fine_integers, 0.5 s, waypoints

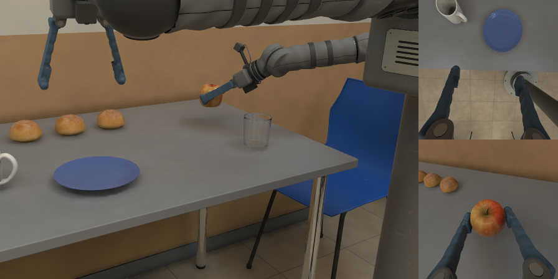R 756 -179 99, 80 26 -55, 31 -95 0, 70. L 500 450 282, 16 -6 -98, -36 -93 0, 124. Camera -260 925 479, 64 -69 -33, -73 -69 4
75616,-17891,9935,-26047,-4144,-14113,7016,50024,44972,28183,30456,-5644,2663,12400

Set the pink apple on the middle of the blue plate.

70800,1020,13705,-24420,-6906,-13452,6047,50026,44990,28175,30459,-5644,2664,12400
